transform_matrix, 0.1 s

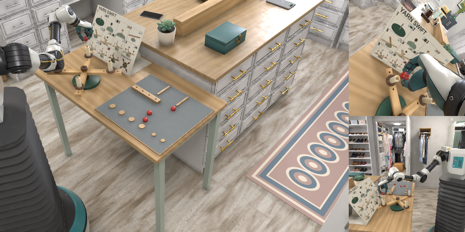R 601 -482 1004, 0 -1 -100, 51 -86 1, 20, tips 14 28 125, 24 63 125, 6 63 125, -10 43 56, -22 42 51. Base. Camera -1261 -394 2088, 69 -24 -69, -31 -95 2
matrix: 0.860 0.510 0.002 0.601 0.510 -0.860 -0.005 -0.482 -0.001 0.006 -1.000 1.004; gripper: 0.020; thumb: 0.014 0.028 0.125; index: 0.024 0.063 0.125; middle: 0.006 0.063 0.125; ring: -0.010 0.043 0.056; little: -0.022 0.042 0.051
base: 0.000 0.000 0.000

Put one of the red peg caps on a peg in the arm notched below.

matrix: 0.860 0.510 0.001 0.602 0.510 -0.860 -0.006 -0.482 -0.002 0.006 -1.000 0.990; gripper: 0.006; thumb: 0.016 0.046 0.119; index: 0.022 0.055 0.123; middle: 0.005 0.054 0.122; ring: -0.010 0.043 0.055; little: -0.021 0.041 0.052
